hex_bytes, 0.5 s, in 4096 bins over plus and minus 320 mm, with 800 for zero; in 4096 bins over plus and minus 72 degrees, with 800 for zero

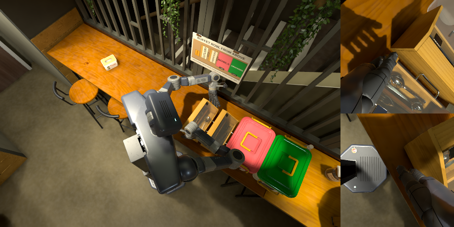R 60 1265 316, -15 71 -69, 15 70 70, 30, tips 55 104 74, 27 143 97, 4 154 101, -18 145 97, -43 126 79. L 258 1239 621, -46 36 -81, -55 -84 -7, 26, tips 55 -104 74, 27 -140 101, 6 -150 106, -17 -143 99, -40 -123 85. Base. Camera 1391, -4 91 42, 100 4 0

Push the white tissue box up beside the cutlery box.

82B6696F87828027FEB1C80080080080080080080080080080080080081A7E583189F9956DF81183A840B5D8008008007F47D27D67EE7D87D3800800800800800800800800800
